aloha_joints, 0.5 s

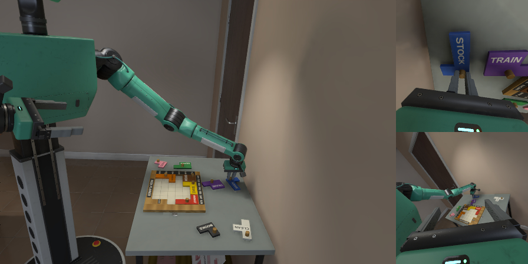R joints 16 19 -1 137 -88 82 -9, 411 -87 519, 11 98 -18, 94 -16 -30, 110. L joints 32 38 -13 37 20 -81 115, 522 698 31, -26 27 -93, -73 -69 0, 15. Torso joints 809. Base. Camera 1020 -366 727, -54 77 -36, 80 60 7
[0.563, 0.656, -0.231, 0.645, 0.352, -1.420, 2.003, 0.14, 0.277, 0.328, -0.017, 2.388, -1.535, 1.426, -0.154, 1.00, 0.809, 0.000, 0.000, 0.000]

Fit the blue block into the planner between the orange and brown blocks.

[0.467, 0.717, -0.197, 0.887, 0.387, -1.545, 1.988, 0.00, 0.277, 0.328, -0.017, 2.388, -1.535, 1.426, -0.154, 1.00, 0.809, 0.000, 0.000, 0.000]
